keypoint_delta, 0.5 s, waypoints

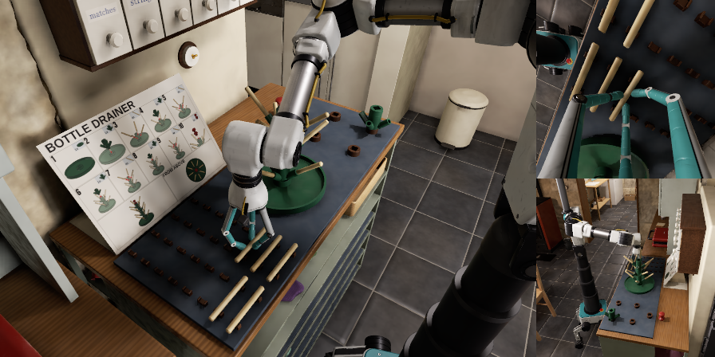R -41 691 550, 0 100 0, -82 0 57, 19, tips 0 -11 199, 16 10 200, -16 10 200. Camera 723, 0 66 75, 100 0 0

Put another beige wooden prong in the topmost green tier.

R501460506486500508510499489t500509497i499494499m501494499
